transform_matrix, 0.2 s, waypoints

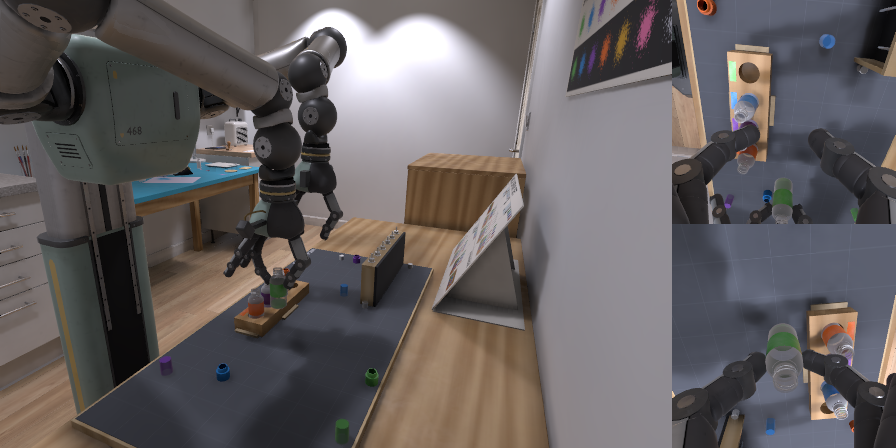R 486 -94 146, -3 1 -100, -100 1 3, 24, tips 0 -21 144, 23 90 139, 0 20 146, -23 90 139. L 477 63 190, -4 -2 -100, 100 0 -4, 38, tips 0 29 145, 23 -99 132, 0 -27 146, -23 -99 132. Base. Camera 815 -634 440, -36 89 -29, 92 38 2
right matrix: -0.010 -0.999 -0.034 0.486 -1.000 0.010 0.010 -0.094 -0.010 0.034 -0.999 0.146; gripper: 0.024; thumb: 0.000 -0.021 0.144; index: 0.023 0.090 0.139; middle: 0.000 0.020 0.146; ring: -0.023 0.090 0.139
left matrix: -0.004 0.999 -0.039 0.477 1.000 0.003 -0.023 0.063 -0.023 -0.039 -0.999 0.190; gripper: 0.038; thumb: 0.000 0.029 0.145; index: 0.023 -0.099 0.132; middle: 0.000 -0.027 0.146; ring: -0.023 -0.099 0.132
base: 0.000 0.000 0.000

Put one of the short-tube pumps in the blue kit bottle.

right matrix: -0.003 -0.999 -0.034 0.465 -1.000 0.003 0.012 -0.041 -0.012 0.034 -0.999 0.164; gripper: 0.009; thumb: 0.000 -0.011 0.141; index: 0.023 0.085 0.142; middle: 0.000 0.005 0.141; ring: -0.023 0.085 0.142
left matrix: -0.005 0.999 -0.046 0.514 1.000 0.004 -0.020 0.112 -0.019 -0.046 -0.999 0.188; thumb: 0.000 0.028 0.144; index: 0.023 -0.103 0.130; middle: 0.000 -0.026 0.146; ring: -0.023 -0.103 0.130
